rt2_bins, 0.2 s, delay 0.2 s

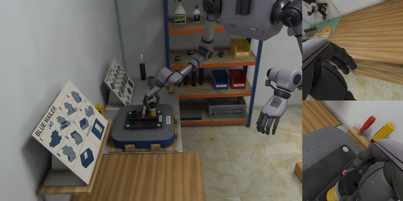R 392 -408 208, 0 1 -100, 87 -50 -1, 38, tips 15 20 124, 23 71 125, 5 74 125, -12 42 56, -28 39 51. L 389 330 417, 0 0 -100, -100 0 0, 60, tips 15 -9 125, 24 -85 126, 5 -85 125, -14 -85 122, -36 -85 110. Base. Camera 1329 711 1143, -54 -66 -52, -74 67 -7

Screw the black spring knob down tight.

0 129 126 128 128 128 47 192 128 128 128 128 128 128 128 128 128 128 128 128 128 128 128 128 128 128 128 128 128 96 128 128 128 128 128 128 128 128 128 128 128 128 128 128 128 128 128 128
